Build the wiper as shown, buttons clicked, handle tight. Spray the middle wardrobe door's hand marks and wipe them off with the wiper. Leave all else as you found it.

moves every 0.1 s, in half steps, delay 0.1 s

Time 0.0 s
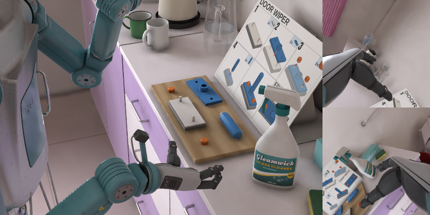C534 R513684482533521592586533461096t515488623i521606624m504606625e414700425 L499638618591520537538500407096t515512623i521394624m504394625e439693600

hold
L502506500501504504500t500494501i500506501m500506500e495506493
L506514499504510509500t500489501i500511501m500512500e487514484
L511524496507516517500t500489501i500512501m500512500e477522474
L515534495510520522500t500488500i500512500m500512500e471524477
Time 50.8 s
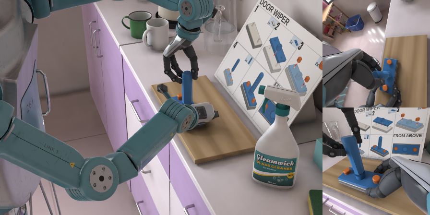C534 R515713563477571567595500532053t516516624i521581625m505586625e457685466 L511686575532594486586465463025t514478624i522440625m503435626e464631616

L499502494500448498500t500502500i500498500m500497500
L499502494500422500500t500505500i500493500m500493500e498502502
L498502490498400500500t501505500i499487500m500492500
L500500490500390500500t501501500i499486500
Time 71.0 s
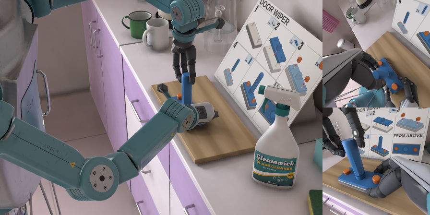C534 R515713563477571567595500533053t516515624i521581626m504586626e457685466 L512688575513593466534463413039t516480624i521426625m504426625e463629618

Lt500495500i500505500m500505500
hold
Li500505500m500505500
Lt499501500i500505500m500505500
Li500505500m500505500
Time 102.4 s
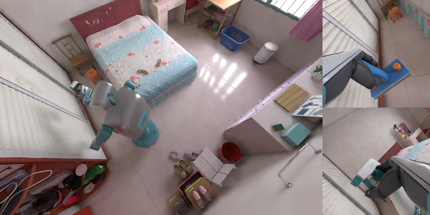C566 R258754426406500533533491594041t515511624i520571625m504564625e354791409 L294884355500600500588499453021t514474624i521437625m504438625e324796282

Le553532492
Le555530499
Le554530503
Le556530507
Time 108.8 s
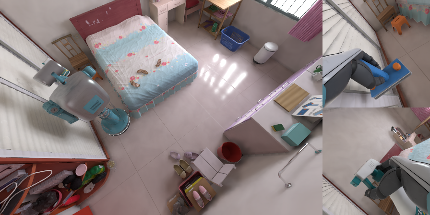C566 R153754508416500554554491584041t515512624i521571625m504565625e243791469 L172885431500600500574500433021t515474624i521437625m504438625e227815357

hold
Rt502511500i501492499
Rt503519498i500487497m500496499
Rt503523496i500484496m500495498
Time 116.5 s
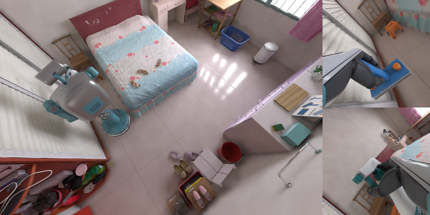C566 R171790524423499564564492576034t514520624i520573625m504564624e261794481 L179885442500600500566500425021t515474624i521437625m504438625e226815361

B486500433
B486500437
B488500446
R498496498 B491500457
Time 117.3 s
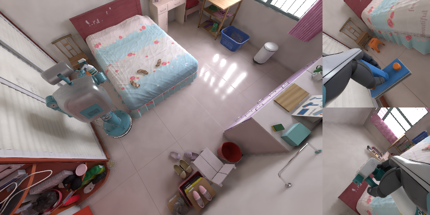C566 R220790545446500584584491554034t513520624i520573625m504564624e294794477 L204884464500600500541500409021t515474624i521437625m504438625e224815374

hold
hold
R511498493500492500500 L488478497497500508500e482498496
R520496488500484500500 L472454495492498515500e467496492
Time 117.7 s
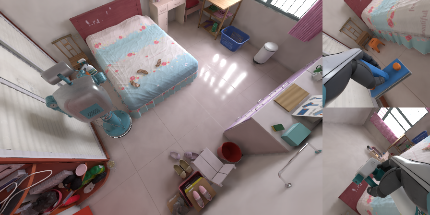C566 R220790545445499584584492554034t514520624i520573625m504564624e294794477 L204884464500600500541500409021t515474624i521437625m504438625e224815374

R532492482500478498500 L459430493487496523500e468496498
R539488477500472498500 L451416492482496528500e479498506
R543488475500468498500 L447410492480496532500e482498512
R541484477500468500500 L445410491480496534500
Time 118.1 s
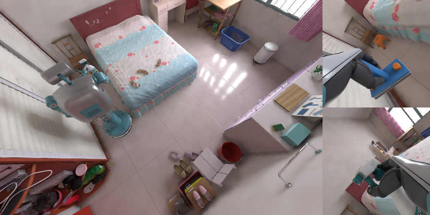C566 R225789541433500574574492567034t514520624i520573625m504564624e308799480 L195871463484598491543498410021t515474624i521437625m504438625e219814373

R539484477502468500500e592512505 L443410489482496534500
R539486475502468498500e589512495 L443410491482496532500
R541488475500470498500e588508491 L445410491480496532500
R541486477500470500500e586500490 L444410493480498532500
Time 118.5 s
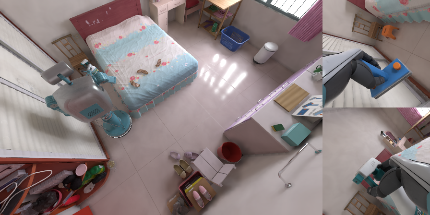C566 R234787535417500556556492582034t514520624i520573625m504564624e329802481 L182852460462590477546497411021t515474624i521437625m504438625e214813377

R541488477502468500500i500495500m500497499e586494490 L444410495480498534500
R541488477502468498500e584488492 L444410499480496534500
R539488477502468498500e582482492 L443412501482494532500
R539486479502468500500e578476491 L443412503482496532500
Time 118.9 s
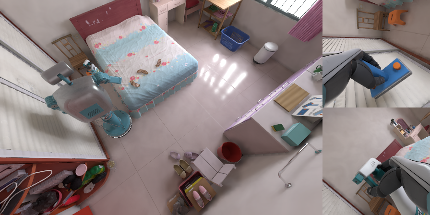C566 R242785530407500535535492593034t514520624i520574625m504563624e347802479 L169832458443574464549496413021t515474624i521437625m504438625e207810384

R539488477500470500500e576472491 L443410505484498528500
R539488477500470498500e571470493 L442410509487498523500
R539488479502468498500e568468490 L444410511488496519500
R539488479502468500500e562466489 L444410513490496517500
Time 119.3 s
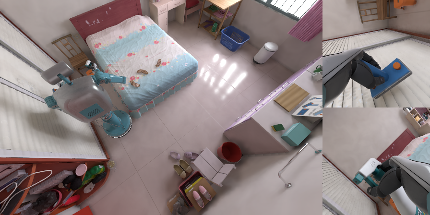C566 R250783524401499513513492599034t514520624i519574625m504563624e363796477 L156812459431556455552496415021t515474624i521437625m504438625e198805392

R539488477500470500500e556466487 L444410517490498519500
R537488476500470498500e550468486 L444412517490498519500
R535488476502468498500 L443410519490498519500
R537490478502468500500 L445410522490500519500
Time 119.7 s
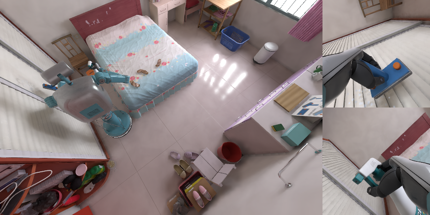C566 R258781518401499490490492599033t514520624i519574625m504563624e375790474 L144793463425543449554496416021t515474624i521437625m504438625e189797401

R537490478502468500500 L445410524490500519500
R537488476502468498500 L445412524490498519500
R537488476500468498500e531456508 L445412524490498519500
R535488478500470500500e527454513 L445412522490498517500
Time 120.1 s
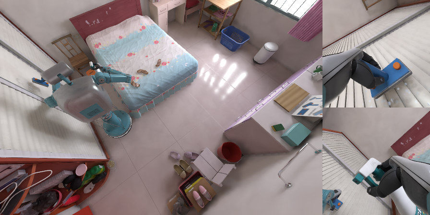C566 R267779513406500466467492594034t514520624i519574625m504563624e383783472 L131773467421528445556497417021t515474624i521437625m504438625e183786409

R528490481502474500500e519462512 L445412522492500517500
R520492486502480500500e511472511 L445412522492500519500
R511494491e505484507 L443412521490500519500
L445414522490500519500
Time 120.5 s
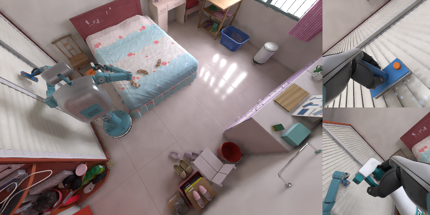C566 R273778508414499449449492586033t514520624i519574625m504563624e387775474 L119753472419514443558499418021t515474624i521437625m504438625e178774416

L455428519492500515500
L468446514495500511500
L483470508
hold
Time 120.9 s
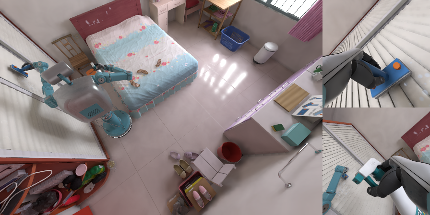C566 R274777508414499448448492585033t514520624i519574625m504563624e387775474 L109738476419501441559500419021t515474624i521437625m504438625e176762421

hold
Rt500508499
hold
hold
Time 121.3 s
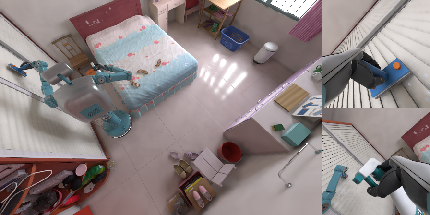C566 R274777508414499448448492585033t514520624i519574625m504563624e387775474 L108736476419500442558500419021t515474624i521437625m504438625e176762421

R500498500
hold
hold
hold
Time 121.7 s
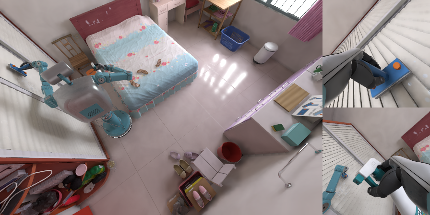C566 R274778508414499448448492585033t513520624i519574625m504563624e387775474 L108736476419500442558500419021t515474624i521437625m504438625e175762421

hold
Le515514510
Le528524519
Rt503508499 Le532524520
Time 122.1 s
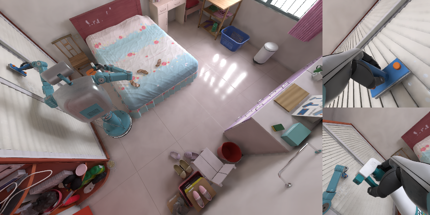C566 R273778508414499448448492585033t513520624i519574625m504563624e387775474 L108736476419501442558500419021t515474624i521437625m504438625e177763422

Le532520520
Le532516520
L500500500498500502500
hold
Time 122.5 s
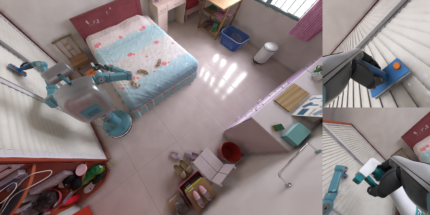C566 R274778508414499448448492585033t514521624i519574625m504563624e387775474 L108736476419501442558500419021t515474624i521437625m504438625e183767426

hold
hold
hold
L500498498
L491498491
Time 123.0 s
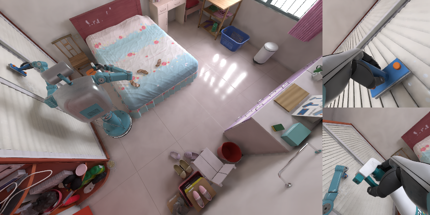C566 R274778508414499448448492585033t514521624i519574625m504563624e387775474 L108736477419500442558500419021t515474624i521437625m504438625e184767427

L482498486
L478498483
L478500483
L480500483
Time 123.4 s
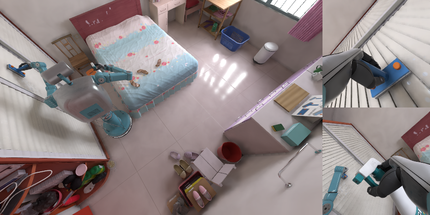C566 R274778508414499448448492585033t514521624i519574625m504563624e387775474 L104736474419500442558500419021t515474624i521437625m504438625e182768425

L484498484
L484498484
R496496498 L484498486
hold
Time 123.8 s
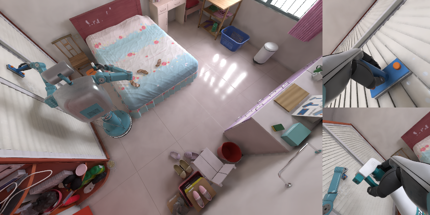C566 R274778508414499448449492585033t514521624i519574625m504563624e388775474 L104736474418499442558500418021t515474624i521438625m504438625e182768424

hold
L486498482
L500500466502498498500
L517502446502496498500
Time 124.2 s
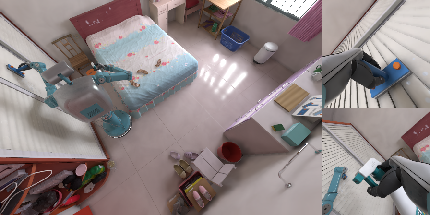C566 R274778508414499448449492585033t514521624i519574625m504563624e387775474 L104736474418499442558500418021t515474624i521437625m504438625e182768424

L534504420
L548506403
L553508396
L555508394
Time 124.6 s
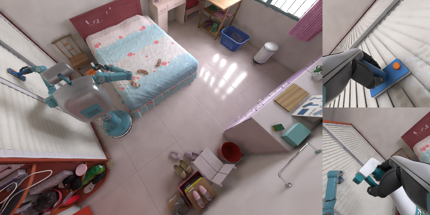C566 R274778508414499448448492585033t514521624i519574625m504563624e387775474 L114737459419500442558500419021t515473624i521437625m504438625e182779417

L555506394
Rt500507499 L557506394
L557506394
L555506398
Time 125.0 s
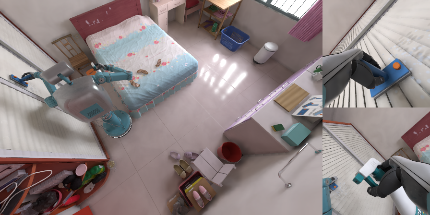C566 R274778508414499448448492585033t513521624i519574625m504563624e387775474 L128739439418500442558500418021t515473624i521437625m504438625e185790406

L545506413
L533506431
L503504472
L472504515
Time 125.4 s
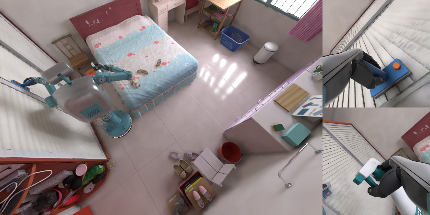C566 R274778508414499448448492585033t513520624i519574625m504563624e387775474 L138740426419500442558500419021t515473624i521437625m504438625e187797398

Rt503508499 L447508552i499518493m501513494
L431512574
L425512584
L425510584
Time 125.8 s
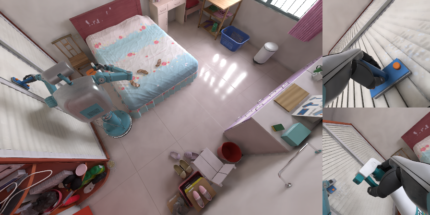C566 R274778508414499448449492585033t514521624i519574625m504563624e387775474 L129741439420500440560500420021t515474624i521438625m504438625e187794403

L425510586
L425512586
L425512584
L428510582
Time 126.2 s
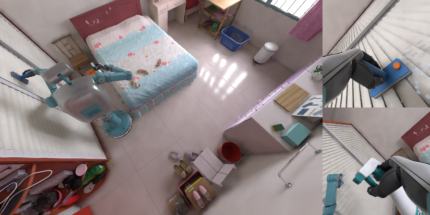C566 R274778508414499448449492585033t514521624i519574625m504563624e387775474 L115743458420500440560500420021t515474624i521438625m504438625e185786413

L435508569
L450508548
L479510506
L508512465
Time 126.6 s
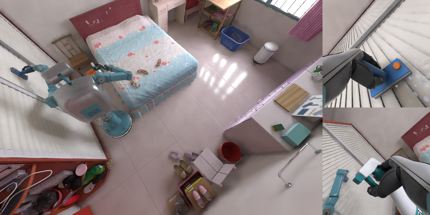C566 R274778508414499448449492585033t514521624i519574625m504563624e387775474 L105745472420500440560500420021t515474624i521438625m504438625e184774422

L535516430
L550518407
L555520398
L557522398
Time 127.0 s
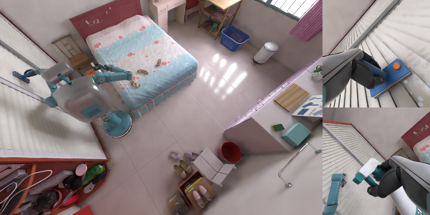C566 R274778508414499448448492585033t514521624i519574625m504563624e387775474 L115748459419500442558500419021t515474624i522438625m504438625e185785414

L557522396
L557520396
L557520396
L555520398
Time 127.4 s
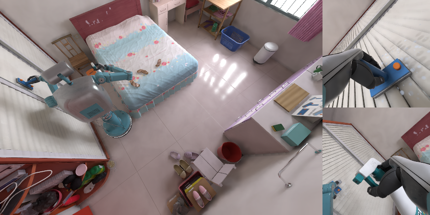C566 R274778508414499448448492585033t514521624i519574625m504563624e387775474 L128753440419500442558500419021t515474624i522438625m504438625e190798400

L547518413
L532514433
L501512474
L472512515
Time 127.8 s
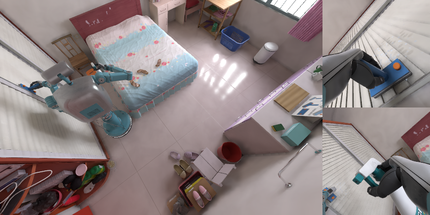C566 R274778508414499448448492585033t514521624i519574625m504563624e387775474 L138756426419500442558500419021t515474624i522438625m504438625e196805387

L447518552
L433522574m501512495
L425522584
L425522584
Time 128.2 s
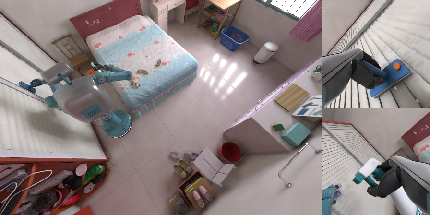C566 R274778508414499448449492585033t514521624i519574625m504563624e387775474 L129760439420500440560500420021t515474624i522438625m505438625e194803393

L425522584
L425524584
L425522584
L426522582
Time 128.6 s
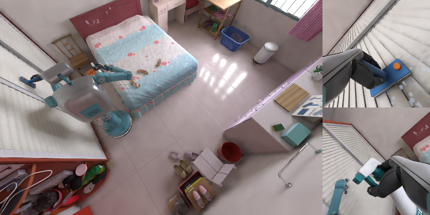C566 R274778508414499448449492585033t514521624i519574625m504563624e387775474 L115764458420500440560500420021t515474624i522438625m505438625e191795406

L435518569
L450516548
R498496498 L481514508
Rt501507499 L510514465
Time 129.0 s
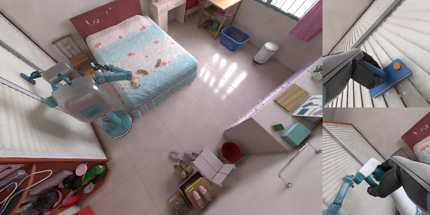C566 R274778508414499448449492585033t514521624i519574625m504563624e387775474 L105767472420500440560500420021t515474624i522438625m505438625e188783418

L535518430
L550518407
L556520400
L557520398
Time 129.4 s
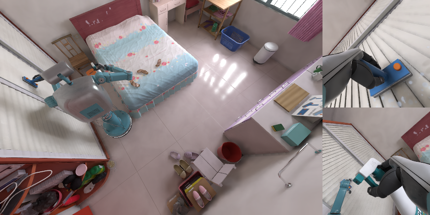C566 R274778508414499448448492585033t513520624i519574625m504563624e387775474 L115771459419500442558500419021t514474624i522438625m505437625e191794408

L557522398
L559522396
L559520396t505467487
L556520400
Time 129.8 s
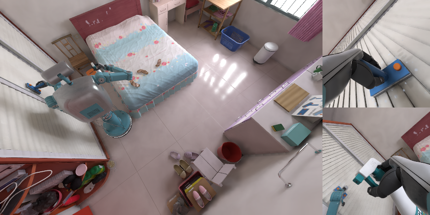C566 R274778508414499448448492585033t513520624i519574625m504563624e387775474 L128775439419500442558500419021t514474624i522438625m505437625e198806390

L547518413
L532514433
L503512474
L474512517
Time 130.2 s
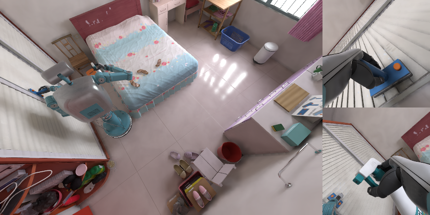C566 R274778508414499448448492585033t513520624i519574625m504563624e387775474 L138778426419500442558500419021t514474624i522438625m505437625e206811375

L447516554
L433520574
L428522582
L425522584t505466487m500512496
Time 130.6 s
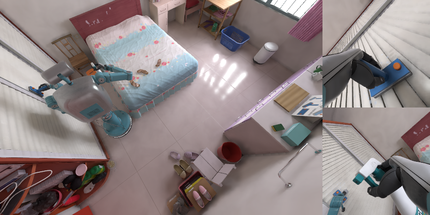C566 R274778508414499448449492585033t513520624i519574625m504563624e387775474 L129782439420500440560500420021t515474624i522438625m505438625e203809384

L425522584
L425522584
L425522584
L426520582
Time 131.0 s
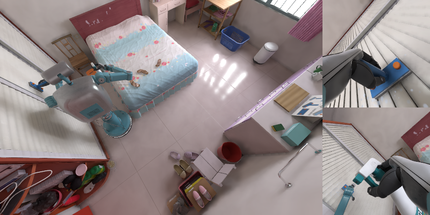C566 R274778508414499448449492585033t513520624i519574625m504563624e387775474 L115787458420500440560500420021t517474624i522438625m505438625e196801401

L435518569
L450514550
L467508524
hold
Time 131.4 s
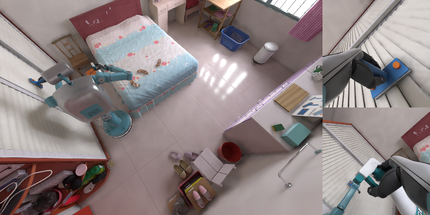C566 R274778508414499448449492585033t513520624i519574625m504563624e387775474 L105790472420500440560500420021t517474624i522438625m505439625e191788417

L489502495
hold
hold
L491502491
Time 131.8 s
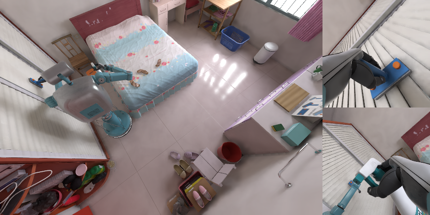C566 R274778508414499448449492585033t513520624i519574625m504563624e387775474 L104790473419500441559500419021t517474624i522438625m505439625e191786418

L501504476
L515508456500502500500t501466486
L535510428
L550508407
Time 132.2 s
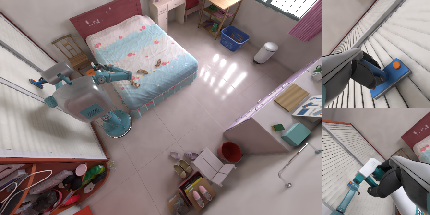C566 R274778508414499448449492585033t513520624i519574625m504563624e387775474 L108791468418500442558500418021t517474624i522437625m505438625e192791414

L555508398
L555510396
L557510396
L557508396
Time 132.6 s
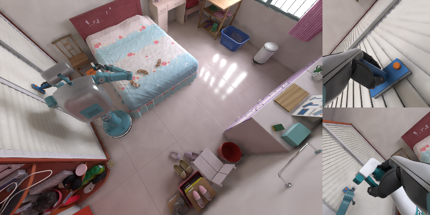C566 R274778508414499448448492585033t513520624i519574625m504563624e387775474 L121793450418501443557500418021t516473624i522437625m505437626e199805395

L557508396
L557510398
L547508411
L532506433
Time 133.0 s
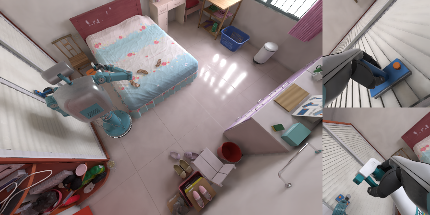C566 R274778508414499448448492585033t513520624i519574625m504563624e387775474 L135795431418501443557500418021t516473624i522437625m505437626e208812375

L501504474
L472504515
L447504552500498500500
L433504574
